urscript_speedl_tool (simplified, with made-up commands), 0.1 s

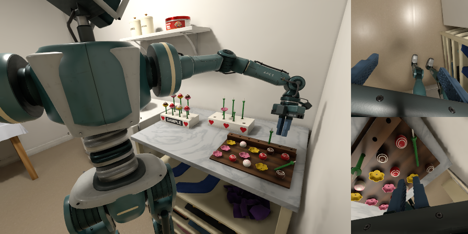R 429 362 616, -25 93 -28, 34 -18 -92, 14. L -699 239 779, 0 100 0, 92 0 38, 110. Base. Camera 508, -3 38 92, 100 8 0

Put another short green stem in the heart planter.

right: speedl(in_tool([0.030, 0.063, 0.196, -0.01, -0.03, 0.04]), a=5)
right: rq_move(222)
left: speedl(in_tool([0.000, 0.000, 0.000, 0.00, 0.00, 0.00]), a=5)
left: rq_move(0)
set_base([0.000, 0.000, 0.00])
